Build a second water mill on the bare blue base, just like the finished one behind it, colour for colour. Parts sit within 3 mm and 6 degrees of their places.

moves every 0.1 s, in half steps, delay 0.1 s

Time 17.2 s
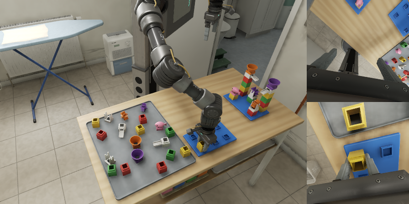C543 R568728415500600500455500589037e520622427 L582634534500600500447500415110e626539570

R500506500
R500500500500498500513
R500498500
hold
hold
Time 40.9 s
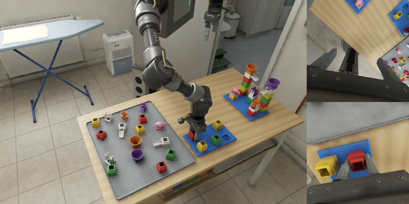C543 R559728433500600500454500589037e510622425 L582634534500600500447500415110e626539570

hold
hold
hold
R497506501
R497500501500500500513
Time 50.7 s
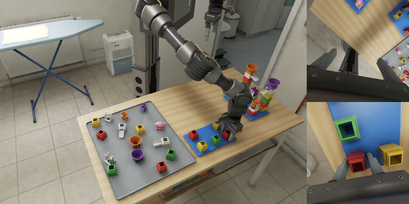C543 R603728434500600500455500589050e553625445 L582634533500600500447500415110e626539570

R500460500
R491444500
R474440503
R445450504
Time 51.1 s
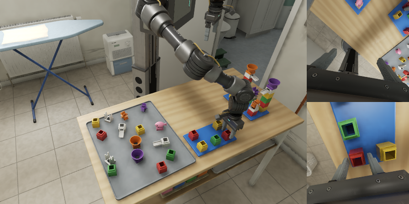C543 R602721434500600500455500589050e550621441 L583634533500600500447500415110e626539570

R417466506500500500504
R392478508e397482441
R378484510502498501500e390480447
R370488511
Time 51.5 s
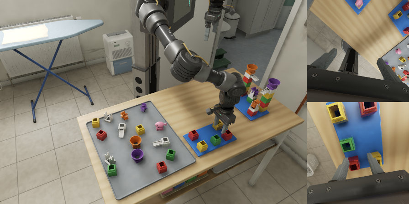C543 R588713435500600499455501589050e534616430 L583634534500600500447500415110e626539570

R370492512
R370494512
R370496512
R372498512
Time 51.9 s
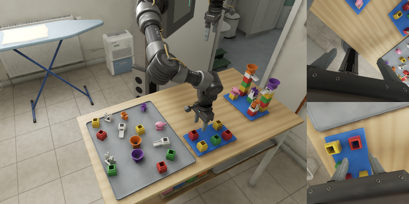C543 R562711437500600500455500589054e511613422 L583634533500600500447500415110e626539570

R370502511500498500500
R370506511
R368508512
R370510511
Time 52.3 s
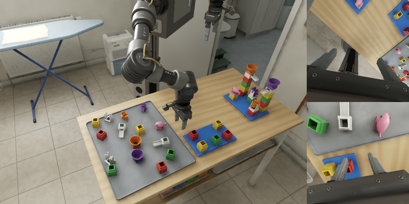C543 R537712439500600499454501589054e488610421 L582634533500600500447500415110e626539570

R370512511502498501500
R370516511
R372518512
R382518510
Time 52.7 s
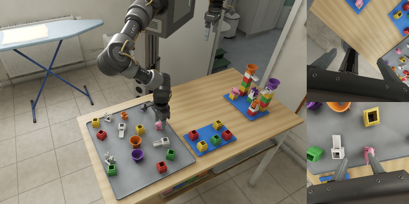C543 R511714441500600500453500588054e466605425 L582634533500600500447500415110e626539570

R395520509
R422522505
R449520504
R477514502
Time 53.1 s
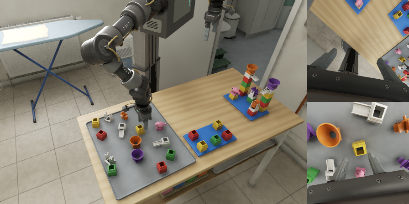C543 R490718443500600500453500588054e454599429 L582634534500600500447500415110e626539570

hold
R500500500
hold
hold
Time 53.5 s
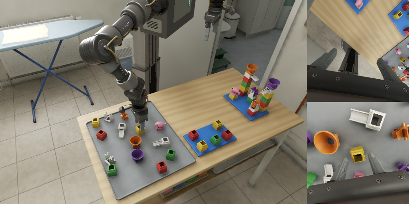C543 R487720443500600500453500588054e453599430 L583634533500600500447500415110e626539570

R502516501
R504530502
R501536503
R501534503
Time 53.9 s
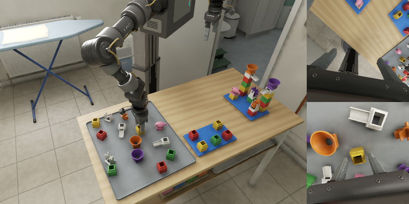C543 R488724443500600500453500588054e454601429 L582634534500600500447500415110e626539570

R500530500
R500526500e520518494
R500516500
hold
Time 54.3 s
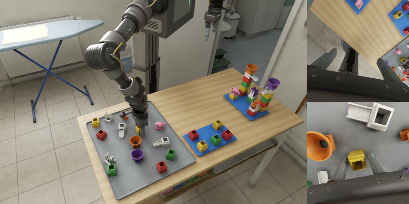C543 R487729443500600500453500588054e458605428 L582634533500600500447500415110e626539570

hold
R499500502500500500475
hold
hold
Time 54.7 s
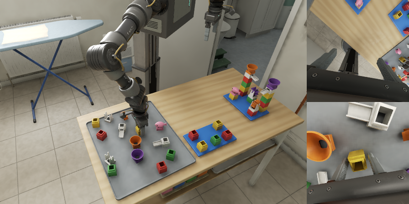C543 R488730443500600500453500588051e459606428 L582634533500600500447500415110e626539570

hold
hold
hold
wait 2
R504480500
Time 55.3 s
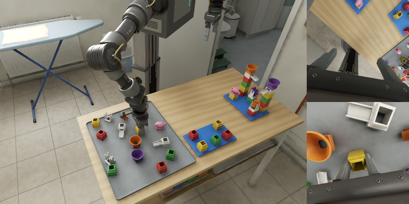C543 R488730443500600500453500588037e459606428 L582634533500600500447500415110e626539570

R512460499
R535448497
R564448496
R597450493
